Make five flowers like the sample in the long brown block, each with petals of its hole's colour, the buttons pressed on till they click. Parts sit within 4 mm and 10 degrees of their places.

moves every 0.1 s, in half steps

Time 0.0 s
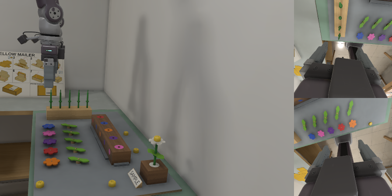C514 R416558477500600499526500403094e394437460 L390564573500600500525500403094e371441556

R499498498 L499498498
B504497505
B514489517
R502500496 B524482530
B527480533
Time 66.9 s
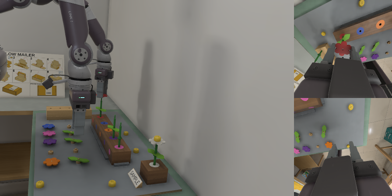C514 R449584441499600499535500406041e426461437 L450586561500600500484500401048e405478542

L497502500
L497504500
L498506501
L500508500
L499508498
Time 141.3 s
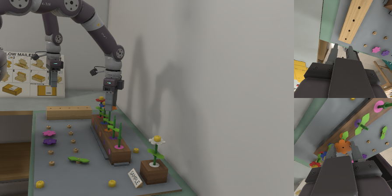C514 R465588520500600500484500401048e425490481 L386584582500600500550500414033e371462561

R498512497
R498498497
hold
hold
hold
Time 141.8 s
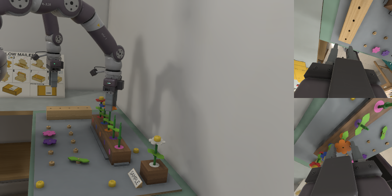C514 R465589520500600499484499401048e425490481 L386584582500600500550500414033e371462561

hold
hold
hold
R500498497
R502500499
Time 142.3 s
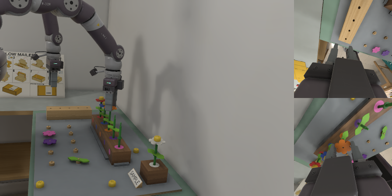C514 R465588520500600499484499401048e425490481 L386584582500600500550500414033e371462560

R500504497
R499506496
R498508497
R499508498
R499508498
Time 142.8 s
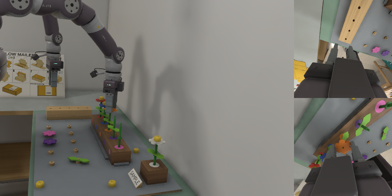C514 R465591520500600499484499401048e426492481 L386584582500600500550500414033e371462560

R498506497
R498502497
hold
hold
hold
R500498497500500500515
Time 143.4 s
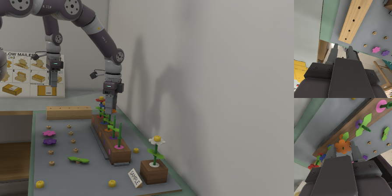C514 R465592520500600499484499401054e426492481 L386584582500600500550500414033e371462560

hold
hold
R498486497
R498468497
R508454491502492496500
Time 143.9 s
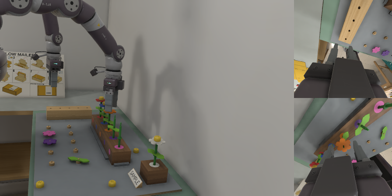C514 R466587520501600500484500401063e426490481 L386584582500600500550500414033e371462560

R525450481504482495500
R540468470505476494500
R549496462506470491500
R554518461504466489500
R554530461504466489500
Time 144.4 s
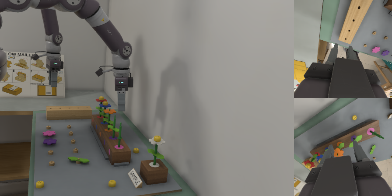C514 R478585512508600505512505401063e429485474 L386584582500600500550500414033e371462561

R554538461503466488500
R554546461502468486500
R551556461501468484500
R554566461501468484500
R547572466499472486500
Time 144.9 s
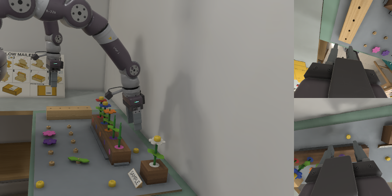C514 R493601502517598510542502409063e437497468 L386584582500600500550500414033e371462561

R537574472500478487500
R521560481500486490500
R508542491
R500520497
R499506498
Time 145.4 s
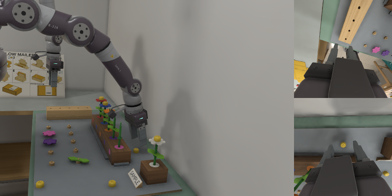C514 R497613499521597512550499414063e440511466 L386584582500600500550500414033e371462561

hold
hold
R498510497500500500476
R496522498
R494530499
